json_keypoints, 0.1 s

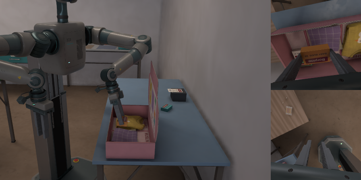R 297 -492 191, 0 1 -100, -98 17 0, 30. L 505 -121 139, 29 3 -96, -37 92 -9, 84. Base. Camera 1025 -1195 752, -36 87 -34, 92 39 3
{"right": {"points": [296.9, -492.4, 311.2, 321.6, -496.1, 191.2, 272.4, -487.5, 191.2]}, "left": {"points": [469.4, -124.4, 254.0, 485.5, -73.3, 134.7, 523.9, -169.4, 144.0]}, "base": [0.0, 0.0, 0.000]}

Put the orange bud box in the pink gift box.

{"right": {"points": [296.9, -492.1, 311.2, 321.8, -495.9, 191.3, 272.5, -487.2, 191.2]}, "left": {"points": [486.8, -172.4, 246.6, 508.6, -124.3, 127.4, 548.2, -217.3, 140.7]}, "base": [0.0, -0.1, 0.000]}
